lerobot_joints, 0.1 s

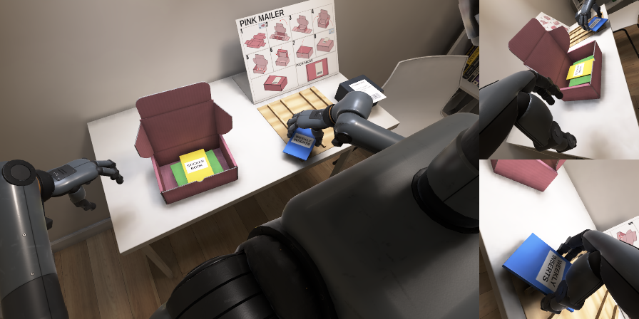R joints -15 42 -19 132 22 -61 2, 444 -236 828, 9 -14 -99, 85 52 1, 76, tips 16 2 124, 28 94 125, 6 95 125, -17 94 121. L joints -3 51 16 112 91 -84 -49, 477 364 936, 8 -13 -99, -47 87 -15, 65, tips 16 -6 123, 27 -88 125, 6 -88 124, -13 -40 66. Torso joints 660. Base. Camera 42 225 1501, 52 -28 -81, -48 -88 0
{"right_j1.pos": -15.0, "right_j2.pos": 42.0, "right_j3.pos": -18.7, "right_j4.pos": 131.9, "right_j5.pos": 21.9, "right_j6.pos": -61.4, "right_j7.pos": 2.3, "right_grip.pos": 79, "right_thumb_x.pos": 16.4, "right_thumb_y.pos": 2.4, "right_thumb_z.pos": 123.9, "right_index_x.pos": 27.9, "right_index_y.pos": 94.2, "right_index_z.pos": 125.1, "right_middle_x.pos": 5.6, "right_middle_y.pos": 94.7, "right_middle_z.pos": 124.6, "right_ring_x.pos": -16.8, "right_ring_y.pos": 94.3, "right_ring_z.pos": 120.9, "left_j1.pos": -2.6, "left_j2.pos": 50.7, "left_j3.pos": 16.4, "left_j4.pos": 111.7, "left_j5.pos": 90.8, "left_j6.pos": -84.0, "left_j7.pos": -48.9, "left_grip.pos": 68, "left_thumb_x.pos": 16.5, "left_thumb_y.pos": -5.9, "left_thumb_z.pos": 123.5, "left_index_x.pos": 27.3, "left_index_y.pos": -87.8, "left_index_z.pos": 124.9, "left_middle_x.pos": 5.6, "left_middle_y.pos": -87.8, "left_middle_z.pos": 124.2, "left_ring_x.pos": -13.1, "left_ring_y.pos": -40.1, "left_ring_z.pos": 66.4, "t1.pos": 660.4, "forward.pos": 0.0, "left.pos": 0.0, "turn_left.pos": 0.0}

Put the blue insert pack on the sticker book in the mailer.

{"right_j1.pos": -12.8, "right_j2.pos": 44.7, "right_j3.pos": -12.6, "right_j4.pos": 136.8, "right_j5.pos": 32.7, "right_j6.pos": -67.9, "right_j7.pos": 3.5, "right_grip.pos": 64, "right_thumb_x.pos": 17.5, "right_thumb_y.pos": 16.3, "right_thumb_z.pos": 124.4, "right_index_x.pos": 26.9, "right_index_y.pos": 85.3, "right_index_z.pos": 126.1, "right_middle_x.pos": 5.6, "right_middle_y.pos": 90.5, "right_middle_z.pos": 124.6, "right_ring_x.pos": -16.8, "right_ring_y.pos": 92.8, "right_ring_z.pos": 121.1, "left_j1.pos": -2.6, "left_j2.pos": 50.7, "left_j3.pos": 16.4, "left_j4.pos": 111.7, "left_j5.pos": 90.7, "left_j6.pos": -84.0, "left_j7.pos": -48.9, "left_grip.pos": 68, "left_thumb_x.pos": 16.5, "left_thumb_y.pos": -5.7, "left_thumb_z.pos": 123.4, "left_index_x.pos": 27.3, "left_index_y.pos": -88.0, "left_index_z.pos": 124.9, "left_middle_x.pos": 5.6, "left_middle_y.pos": -87.9, "left_middle_z.pos": 124.3, "left_ring_x.pos": -13.1, "left_ring_y.pos": -40.1, "left_ring_z.pos": 66.5, "t1.pos": 660.4, "forward.pos": 0.1, "left.pos": 0.0, "turn_left.pos": 0.0}
